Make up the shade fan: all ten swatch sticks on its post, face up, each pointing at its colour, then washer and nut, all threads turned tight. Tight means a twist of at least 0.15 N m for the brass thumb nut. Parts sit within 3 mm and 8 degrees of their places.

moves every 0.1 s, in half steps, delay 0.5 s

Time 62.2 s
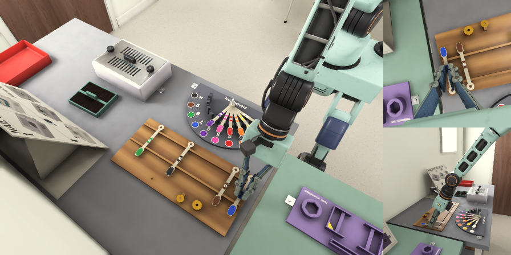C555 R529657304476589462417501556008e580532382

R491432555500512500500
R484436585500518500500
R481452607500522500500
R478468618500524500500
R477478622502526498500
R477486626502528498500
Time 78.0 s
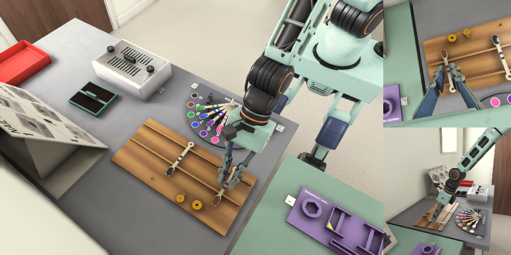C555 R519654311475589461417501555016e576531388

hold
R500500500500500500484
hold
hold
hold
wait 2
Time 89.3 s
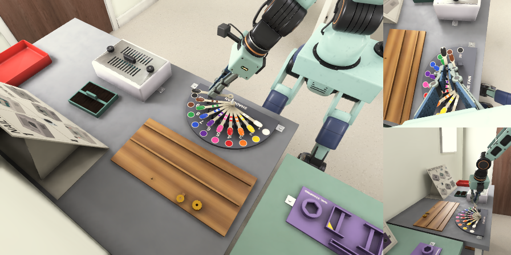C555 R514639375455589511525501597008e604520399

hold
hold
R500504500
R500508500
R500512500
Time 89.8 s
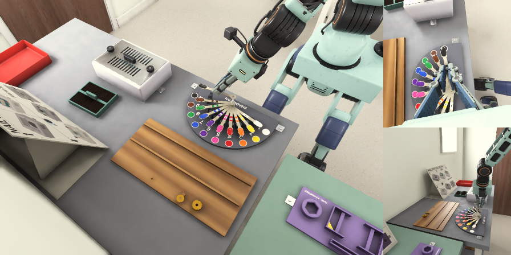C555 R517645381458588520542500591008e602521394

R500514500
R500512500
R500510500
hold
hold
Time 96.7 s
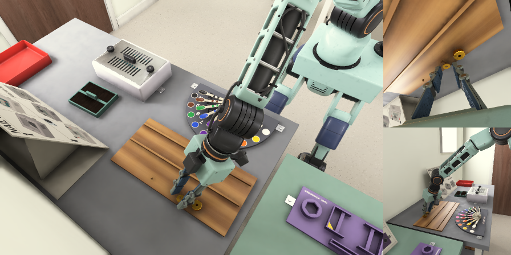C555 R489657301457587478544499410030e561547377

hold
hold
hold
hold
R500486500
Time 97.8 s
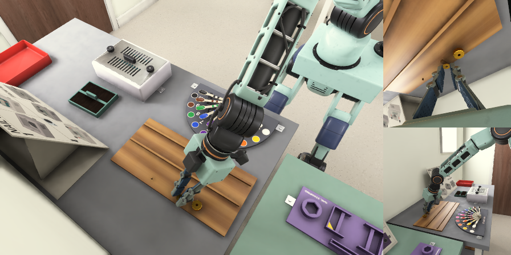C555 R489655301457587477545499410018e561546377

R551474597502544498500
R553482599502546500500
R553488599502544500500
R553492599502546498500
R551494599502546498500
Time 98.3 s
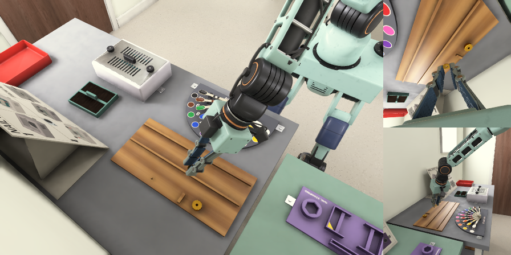C555 R498641317452587488521498402018e574534384

R553498599502546498500
R552502603502546498500
R551508599502544498500
R547516592502542498500
R539524575502536498500
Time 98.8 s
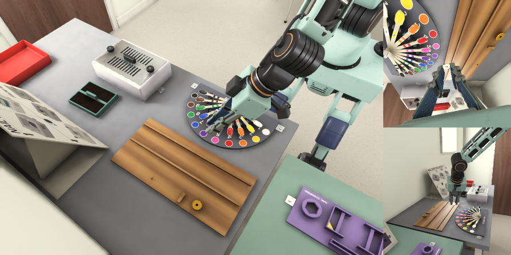C555 R512637343452587508480498402018e589524392

R527530558502526498500
R514530534502516498500
R507524513
R502514502
hold
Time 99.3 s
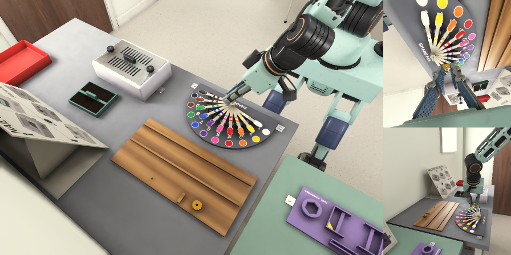C555 R525639369459587527444499417018e598520400

hold
hold
R500502500
R502506500
R502510500
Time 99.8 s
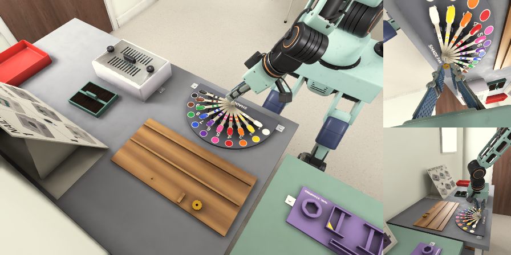C555 R528645375463587532436500423018e596521398

R500512500
R500512500
R500510500
R500508500
hold
hold
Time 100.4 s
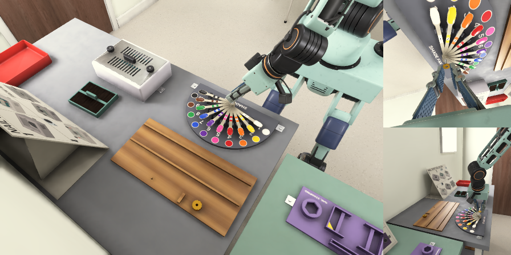C555 R528647375463587531436500423018e596521398

hold
R500506500
R500512500
R500514498
R500510498
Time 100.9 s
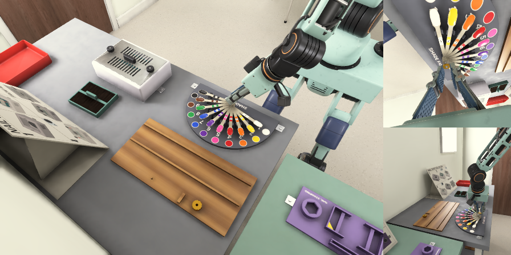C555 R528649375463587531436500423018e594522396

hold
R500500500498500500500
hold
hold
R500500500500500500512
hold
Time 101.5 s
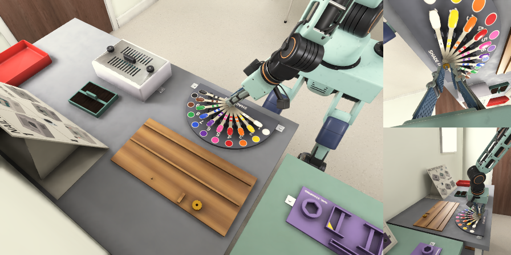C555 R528651375463587532436500423018e593523395

hold
hold
hold
hold
R500488500500500500508
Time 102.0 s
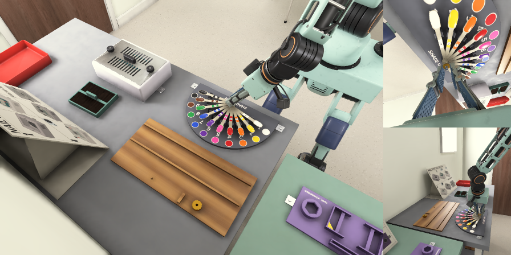C555 R528651375463588531436500423018e593522395

R499472494500498500500
R491454473502488500500
R480446447502478498500
R473454420502468498500
R467470405502462498500
R464484397500458500500
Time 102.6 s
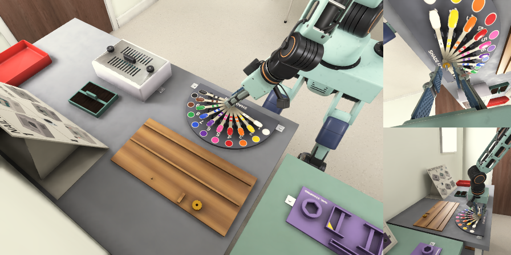C555 R528650375463588531436500423030e593522396

R462490397498456502500
R462496397498454502500
R462502395496454502500
R460504395496456502500
R460506397496456500500
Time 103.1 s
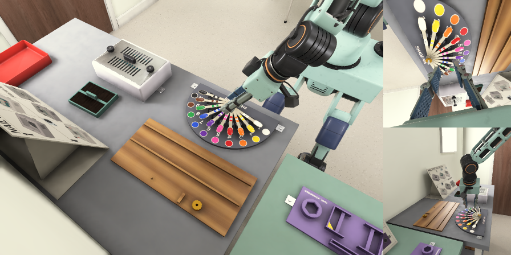C555 R523639359458588523455502411038e595522396

R460512397496454500500
R460516397496454500500
R462522401498458502500
R463528407500460502500
R471536424500468502500
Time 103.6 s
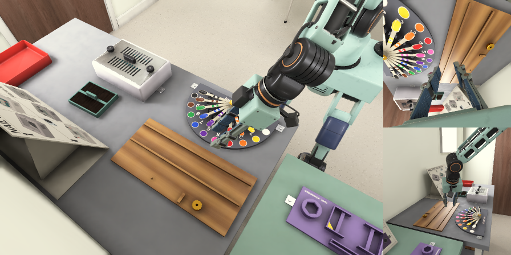C555 R513638331452588503495500400038e587526388

R478540445498476500500
R487536470
R495526491498496502500
R502512498
hold
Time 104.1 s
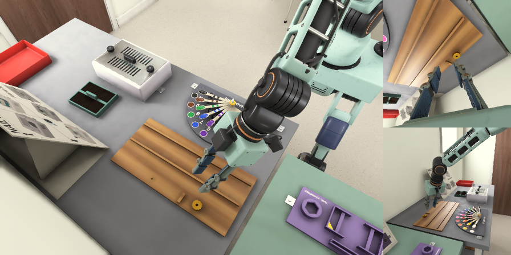C555 R503643304455588483534499406038e573536380

R498500502500500500500
hold
hold
R500510500
R500520498
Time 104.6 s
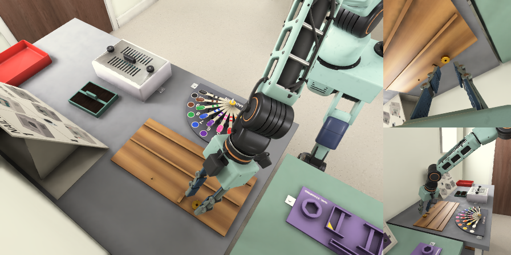C555 R500650296457588478544499410038e568542376

R500526498
R500524498
R500520500502500500500
R500514500
R500508500
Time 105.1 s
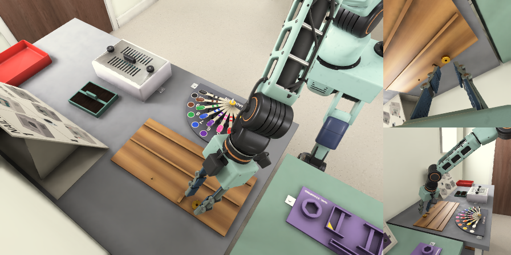C555 R500651296457588478544499410038e567542376

hold
hold
hold
R500498500500500500462
hold
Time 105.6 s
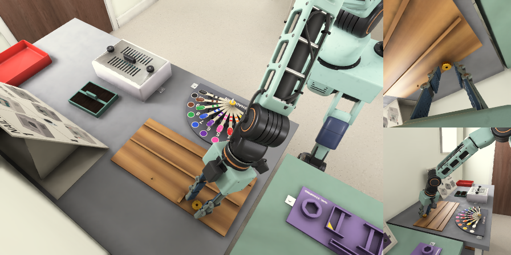C555 R500657296457588479544500410038e566545373

hold
hold
hold
hold
hold
hold
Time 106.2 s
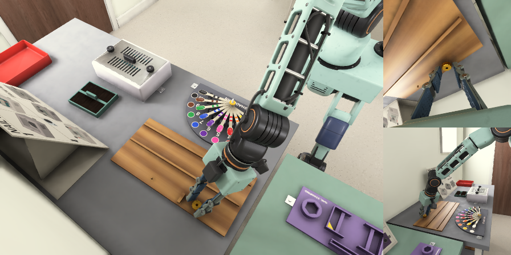C555 R500657296457588479544500410026e566545373

R500486500
R502470504500502500500
R510446521500508500500
R517430542500518500500
R526432570500528500500
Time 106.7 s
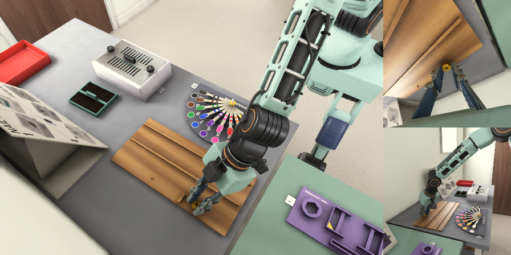C555 R500657296457588479544500410023e566545373

R534448589500538500500
R538462601500542500500
R540470605502544498500
R540480607502546498500
R538486607502546498500
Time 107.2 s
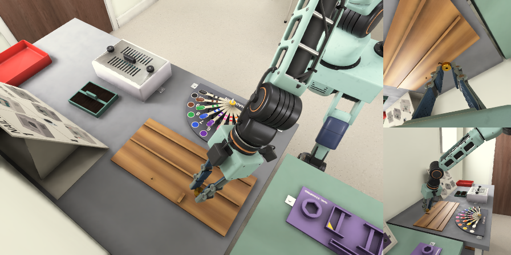C555 R502644302455588482536499407023e571539378

R540490607502546498500
R539494609502546498500
R540500607502546498500
R539504609502548498500
R538510607504546498500
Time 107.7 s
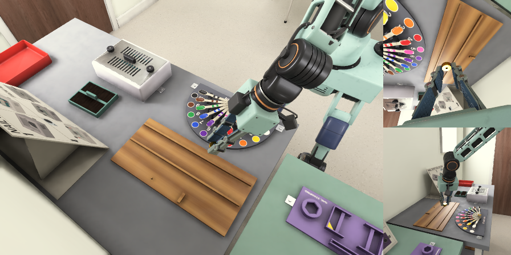C555 R512636330452588500498499400023e587526388

R534516601504542498500
R528524582502536498500
R521532563502528500500
R512530534502514500500
R505524513500506500500
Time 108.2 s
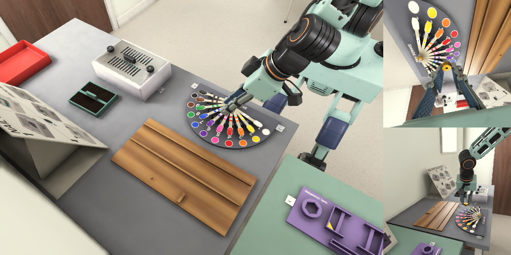C555 R523635359457588520457499410023e597521398

R502514502
R500504500
hold
hold
hold
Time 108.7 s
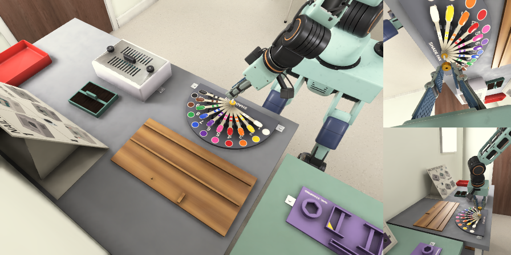C555 R528642375463588531436501423023e598520400

R500504500
R500508500
R500510502500498498500
R500510502
R500510500500500500500
R500510498
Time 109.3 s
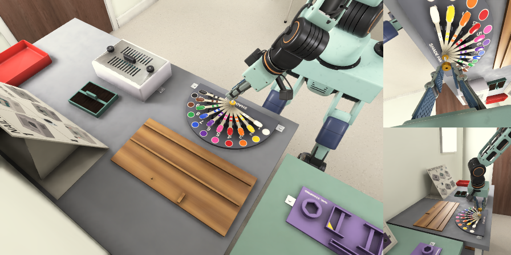C555 R528643375464588531436501423023e597520399

R500510500
R500510500
R500510500
R500508500
hold
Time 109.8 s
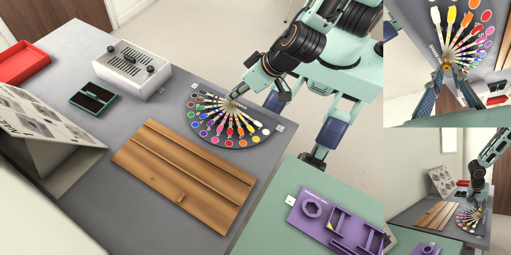C555 R528646376464588531436501423023e596521398

hold
R500502500500500500515
hold
R500500500
hold
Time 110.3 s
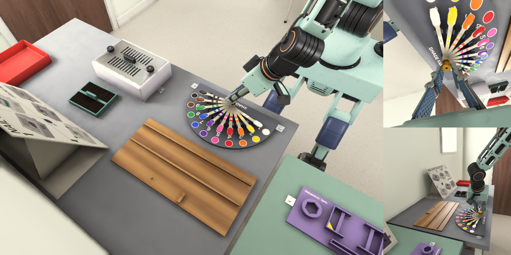C555 R528648376464588531436501423023e594522397

hold
hold
R500500500501494494500
R500500500499486488500
R498500502497474477500
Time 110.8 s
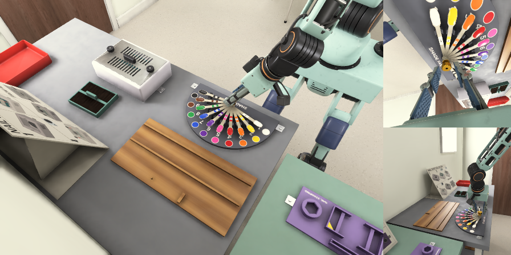C555 R528649376464588531436501423038e594522396

R500498502496462469500
R500498502492456467500
R498500500490452467500
R498500502490450469500
R498500502487450470500
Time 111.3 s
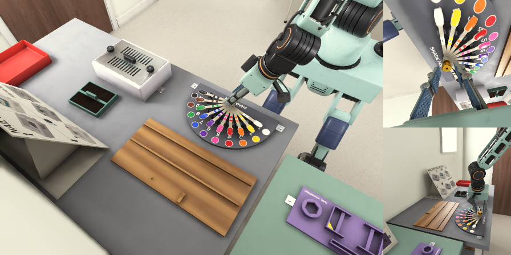C555 R528649375467590528442505418038e594522397

R500500502485454472500
R500502502486460478500
R500502500490470485500
R500500500493482491500
hold
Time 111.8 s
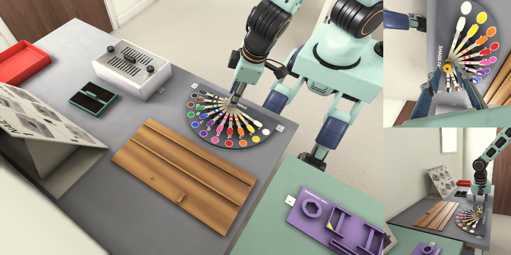C555 R528648376487599511484509402038e592521404

hold
hold
R498500500
hold
hold
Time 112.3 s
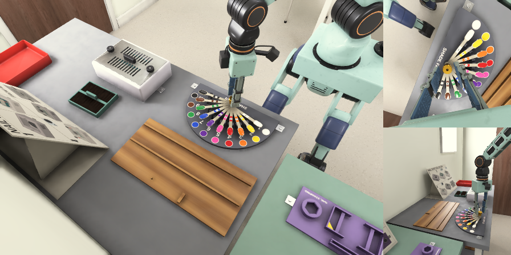C555 R528648376501600500512500401038e587522408

hold
hold
R498500500498498500462
hold
R500500500500500500500
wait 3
R502500500500514500500
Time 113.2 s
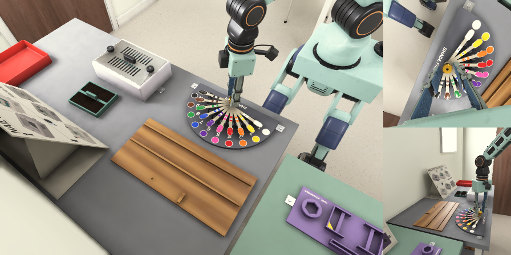C555 R527648376501600499512499401036e587522408

R502500500502540500500
R500500500502570500500
R500500500502594500500
R500500500502606500500
R500500500502610500500
